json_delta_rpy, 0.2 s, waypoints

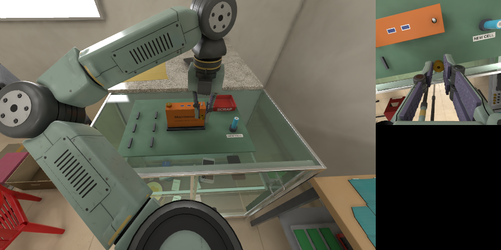R 560 -64 142, 0 0 -100, -20 -98 0, 18. Base. Head -3 47. Camera 236 -4 434, 69 -3 -73, -5 -100 0

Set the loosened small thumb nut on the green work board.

{"arm": {"position": {"x": -2.4, "y": 0.3, "z": -26.7}, "rotation": {"roll": 0.0, "pitch": 0.3, "yaw": -26.5}, "grip": 0.12}, "base": {"forward": -0.2, "left": -0.1, "turn_left": 0.0}, "head": {"pan": 0.0, "tilt": -0.1}}
